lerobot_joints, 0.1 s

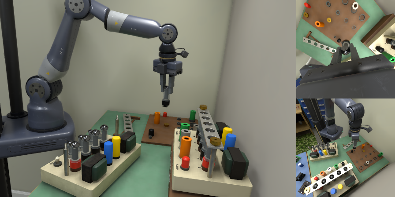R joints 32 31 66 5 78 -55, 505 -251 1036, 11 4 -99, 37 -93 1, 27. Torso joints 449. Base. Camera 33 -991 1255, 44 85 -29, 89 -44 7
{"j1.pos": 31.8, "j2.pos": 31.3, "j3.pos": 66.0, "j4.pos": 5.5, "j5.pos": 78.3, "j6.pos": -54.6, "grip.pos": 25, "t1.pos": 448.8, "forward.pos": 0.0, "left.pos": 0.0, "turn_left.pos": 0.0}

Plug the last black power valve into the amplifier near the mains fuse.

{"j1.pos": 35.3, "j2.pos": 25.0, "j3.pos": 70.4, "j4.pos": 5.1, "j5.pos": 80.5, "j6.pos": -52.3, "grip.pos": 1, "t1.pos": 448.8, "forward.pos": 0.1, "left.pos": 0.2, "turn_left.pos": 0.0}
